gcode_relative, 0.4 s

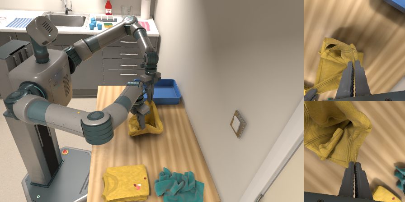R 583 -31 939, 19 5 -98, 76 -64 11, 4. L 591 171 977, 8 -17 -98, 61 79 -9, 5. Base. Camera 704 -914 1798, -7 79 -61, 98 16 8

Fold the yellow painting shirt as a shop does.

T1 G91 G1 X30.3 Y-6.0 Z34.6 A-2.1 B-1.7 C11.1 S3.0
T2 G91 G1 X8.0 Y25.2 Z23.5 A3.0 B-2.1 C-6.8 S3.4
